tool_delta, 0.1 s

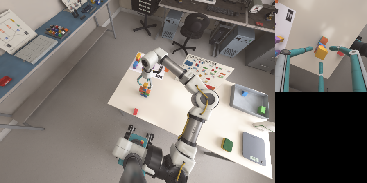R 66 741 406, 0 100 0, -45 0 -89, 66, tips 0 -40 200, 34 19 200, -34 19 200. Camera 986, 0 91 41, 100 0 0

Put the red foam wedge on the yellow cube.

R500521463501499499522t500490500i509506499m490506499
